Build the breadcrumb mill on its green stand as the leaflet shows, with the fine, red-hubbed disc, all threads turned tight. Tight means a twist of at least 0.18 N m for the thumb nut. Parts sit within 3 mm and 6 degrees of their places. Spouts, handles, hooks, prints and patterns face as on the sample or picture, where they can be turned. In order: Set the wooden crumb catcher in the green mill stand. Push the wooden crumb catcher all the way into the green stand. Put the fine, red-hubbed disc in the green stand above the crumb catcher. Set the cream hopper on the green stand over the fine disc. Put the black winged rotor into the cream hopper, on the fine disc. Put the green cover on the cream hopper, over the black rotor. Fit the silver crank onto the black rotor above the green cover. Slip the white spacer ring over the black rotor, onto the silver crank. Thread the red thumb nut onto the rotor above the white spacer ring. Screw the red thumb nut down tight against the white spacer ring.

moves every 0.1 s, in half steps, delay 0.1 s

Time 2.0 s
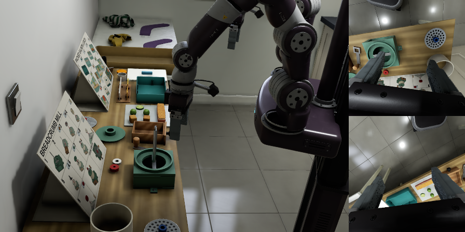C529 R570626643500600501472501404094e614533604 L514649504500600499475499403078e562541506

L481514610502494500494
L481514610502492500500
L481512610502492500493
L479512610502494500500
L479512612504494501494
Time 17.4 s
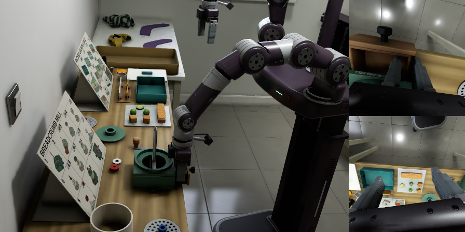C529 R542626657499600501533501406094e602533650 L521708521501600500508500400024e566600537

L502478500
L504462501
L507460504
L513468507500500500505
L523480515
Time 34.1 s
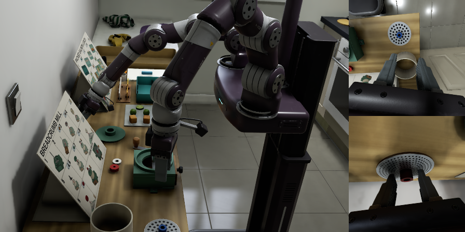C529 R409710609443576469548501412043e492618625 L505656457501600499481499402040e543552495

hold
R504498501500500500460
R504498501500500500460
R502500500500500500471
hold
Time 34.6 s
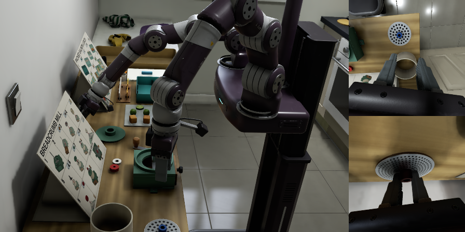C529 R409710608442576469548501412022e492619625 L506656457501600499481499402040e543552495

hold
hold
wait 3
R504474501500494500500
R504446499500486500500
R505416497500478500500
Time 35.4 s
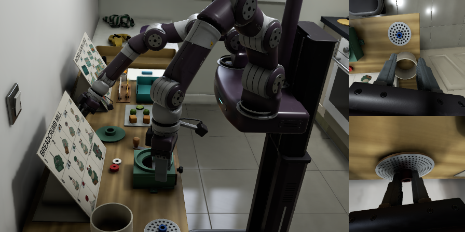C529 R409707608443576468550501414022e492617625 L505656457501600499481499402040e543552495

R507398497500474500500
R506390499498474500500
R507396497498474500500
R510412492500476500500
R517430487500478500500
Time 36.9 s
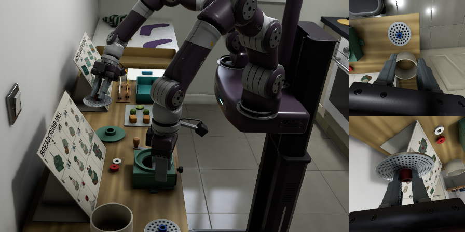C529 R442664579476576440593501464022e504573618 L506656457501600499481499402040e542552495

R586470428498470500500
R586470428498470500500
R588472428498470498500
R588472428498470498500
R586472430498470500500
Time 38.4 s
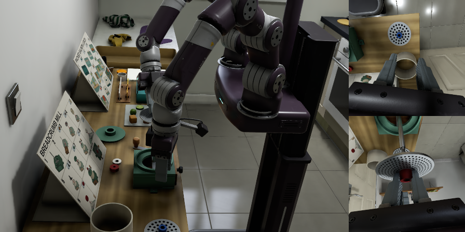C529 R497650530519576438595501531022e526556593 L506656457501600499481499402040e542552495

R504536503
R502522502
R502506502500498500500
hold
hold
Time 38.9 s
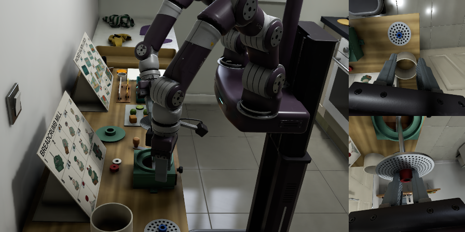C529 R498656530521576438594501533022e523560591 L506656457501600499481499402040e543552495

hold
hold
hold
R501498504
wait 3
R502506502
R502514502
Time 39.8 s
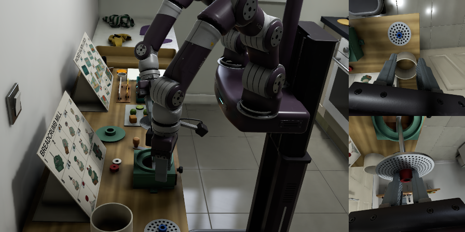C529 R497656531521576438594501533022e523560591 L506656457501600499481499402040e543552495

R502522502
R502526502
R504526503
R504522503
R504512503
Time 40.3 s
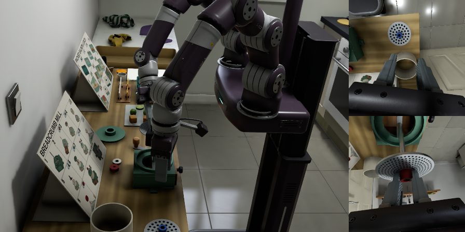C529 R497662530521576438594501533022e520564590 L506656457501600499481499402040e543552495

hold
hold
R501518504
R501540504
R502560502
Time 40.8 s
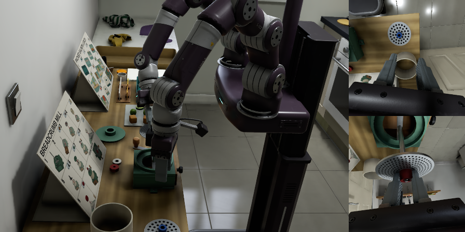C529 R497666530521576438594501533022e519566589 L506656457501600499481499402040e543552495

R502574502e472552480 Le498504498
R503580505
R501578504
R502564502
R504548503
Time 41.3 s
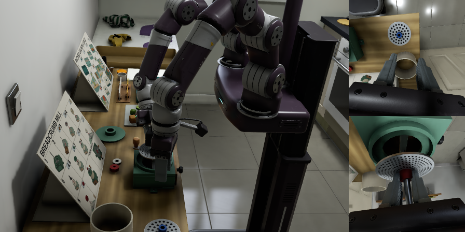C529 R497685530521576438594501533022e512581584 L505656457501600499481499402040e543552495

R503536505
R501526504
hold
R504502503
hold
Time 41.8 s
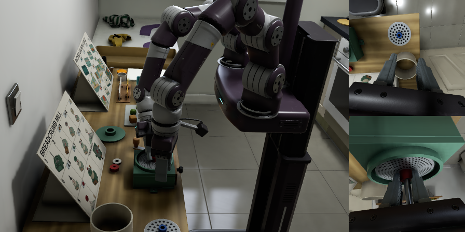C529 R497694530521576438594501533022e510589583 L506656457501600499481499402040e543552495

hold
R502500502500500500524
hold
hold
hold
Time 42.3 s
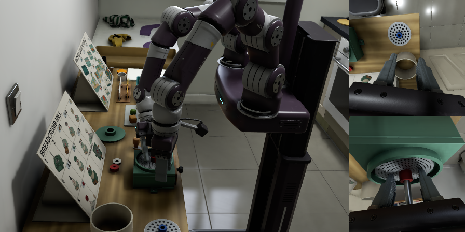C529 R497695530521576438594501533046e510589583 L506656457501600499481499402040e543552495

R501496504 L499500504
R497480516 L486512509500494500500
R494464529 L470528516500488500500
R490458541502500500500 L452546523500484500500
R487458551505500503500 L437558530500480502500
R489460565513500505500 L430564532500476502500
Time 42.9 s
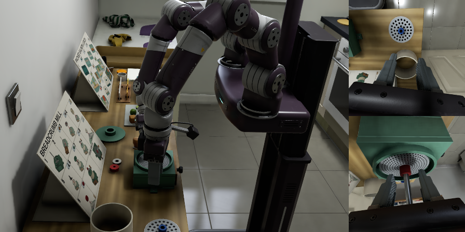C529 R496689536521576439594501533046e510583587 L499662460501600499489499401040e537557494

R492464578519500506500 L430566532500476502500
R490462590521500506500 L430566532500476502500
R490460598523498509500 L430566532500476502503
R490458600525498509500 L432562533500478502500
R488458600527500508500 L437556530500480502500
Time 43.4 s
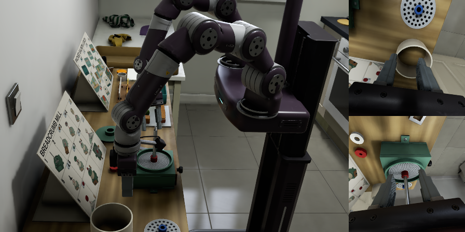C529 R492679557515586451594502533046e513568598 L480681468502600500511499401040e521573494

R487458602527500508500 L452544523500484502500
R487458602525498509500 L468530516500488502500
R489458602525498509500 L484514509
R489458602527500508500
R489458602527500508500
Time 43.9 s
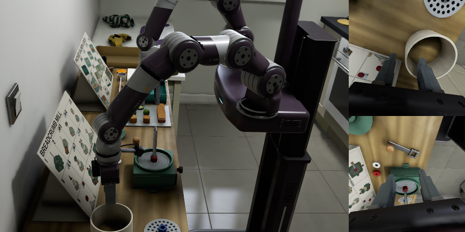C529 R489668584508596472594502533046e521554609 L468692473502600500524499403043e512585496

R488458600527500510500 L502496500500500502500
R486460597525500509500
R488462589523500507500
R491470572519500506500 L502498502
R496478550513500505500
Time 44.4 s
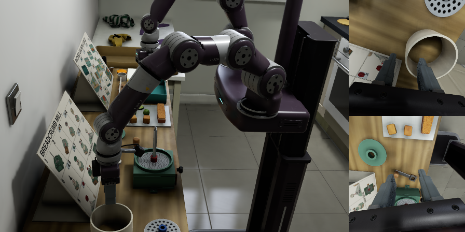C529 R486657610500600493594502533046e529546618 L468691473500600499524499403043e513585496

R499488526508500502500
hold
R500498502
hold
hold
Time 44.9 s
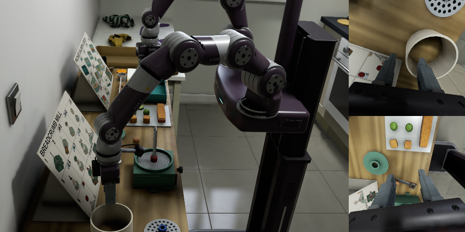C529 R485654616499600499594501533046e531545619 L468691473500600499524499403043e512585496

hold
hold
L502496502
hold
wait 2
L502520500500498500487
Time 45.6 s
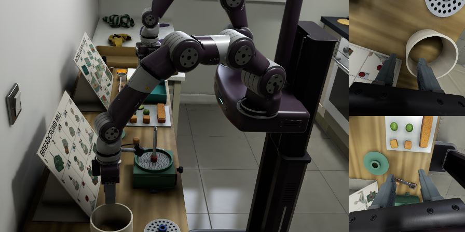C529 R485654616499600500594501533046e531545619 L468691473500600499524499403043e513585496

L502542498
L502548498
L502540500
L504522503
L504506503
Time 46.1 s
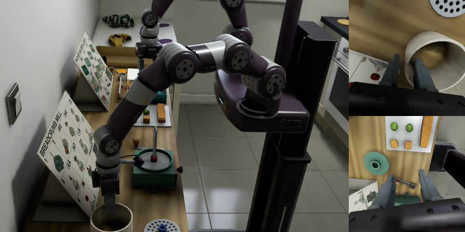C529 R485654616499600500594501533046e531545619 L468701473501600500525500403030e511592495

hold
hold
L500496500500500500470
L500498500
hold
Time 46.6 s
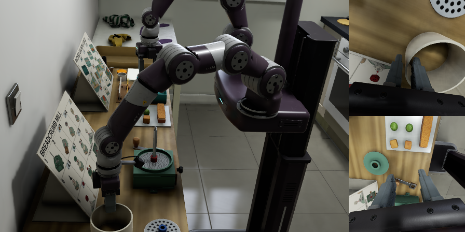C529 R485654616499600500594501533046e531545619 L468702473501600500525499403007e510593495

hold
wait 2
L504474501500498500500
L504446501500494500500
L500414500498490502500
L502396502498488500500
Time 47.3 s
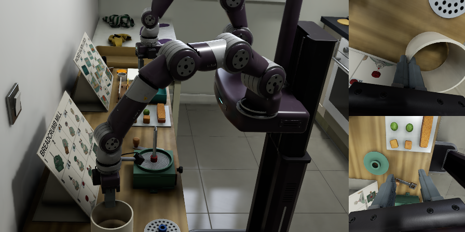C529 R485654616499600500594501533046e531545619 L468697473501600500527500404005e512589495

L502388502498488500500
L502394502500490500500
L504410509500490500500
L505426517500490500500
L510440533498490500500
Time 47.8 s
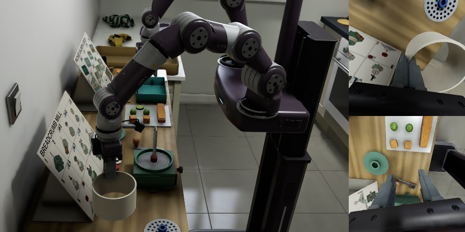C529 R485654616499600500594501533046e531545619 L469671473500600500537500407005e518571499

L513448548498492500500
L519456565500490500500
L524460581500490500500
L528460594500488498500
L530458600500488498500
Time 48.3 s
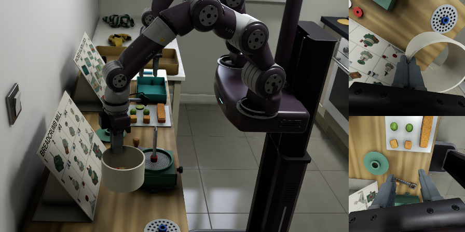C529 R485654616499600500594501533046e531545619 L472658487500600499545500411005e525559508

L530458602500488500500
L530458600500488500500
L530458600500486498500
L528458600500486498500
L527460597500488500500
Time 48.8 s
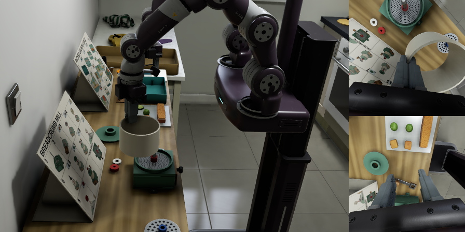C529 R485654616499600500594501533046e531545619 L479648514500600499556499417005e535548523

L526462593500490500500
L523474576500490498500
L518488559500492498500
L514506542500492500500
L508520528500492500500
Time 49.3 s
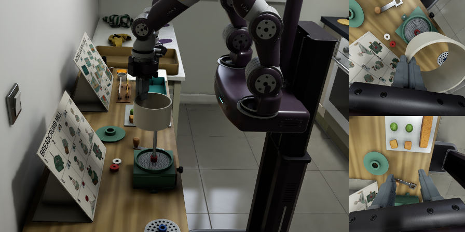C529 R485654616499600500594501533046e531545619 L485641536500600499564499424005e542544532

L507542516500492500500
L505564507500490500500
L504584503500488500500
L504598501500488498500
L504600499498488498500
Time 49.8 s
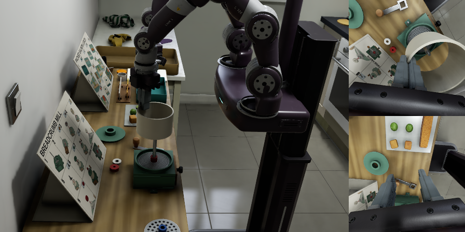C529 R485654616499600500594501533046e531545619 L486655541500600500571500430005e536549534

L502594498498488500500
L502574500
L504550499
L502522498
L504506499
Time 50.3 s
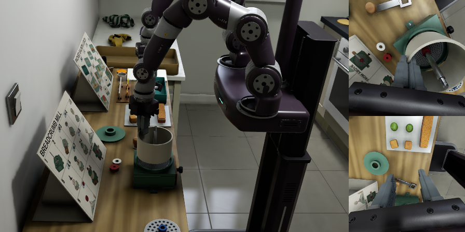C529 R485654616499600500594501533046e531545619 L486678541500600500576500435005e524561536

hold
hold
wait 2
L500496498
hold
hold
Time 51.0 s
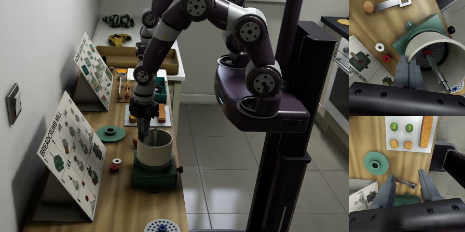C529 R485654616499600500594501533046e531545619 L486679541500600500576500435005e523562536

hold
L504508499
L504520501
L504526501
L502522500498498500500
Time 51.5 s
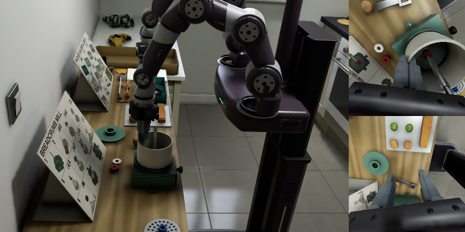C529 R485654616499600500594501533046e531545619 L486682541500600500576500435005e522564536

L502512498
hold
hold
L502500500500500500518
L502500500
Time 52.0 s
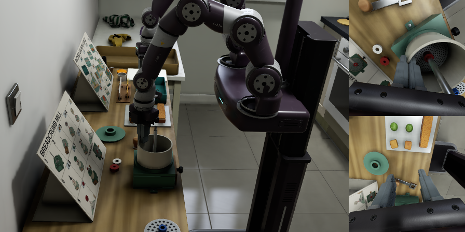C529 R485654616499600500594501533046e531545619 L486685541500600500576500436005e520566537

hold
hold
R503502513 L502486498
R507510536502502500500 L502466498
R509518563502504500500 L502440500
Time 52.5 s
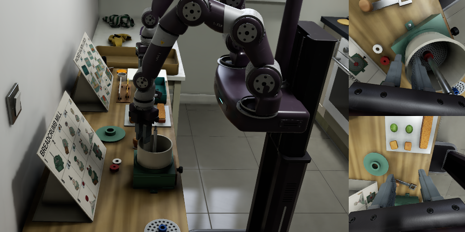C529 R485655618499600500594501533046e530545620 L486683541500600500576500436023e521566537

R511524586500506500500 L502418500
R514530601500508500500 L504414499
R515532607502508500500 L503424495
R513532607502506500503 L505440487
R511532606502506500500 L507454477
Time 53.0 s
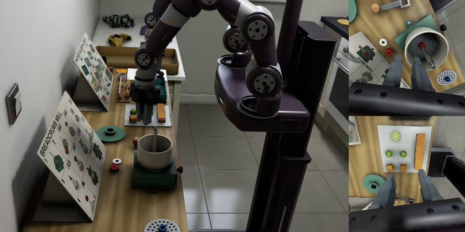C529 R488663643499600500596501527046e527548632 L487664540500600500576500436023e531554535

R513532607502508500500 L509468465
R513532607502508500500 L510476451
R513532607504508501500 L516484434
R513532607504508501500 L521492417
R513530605502508500500 L523494409
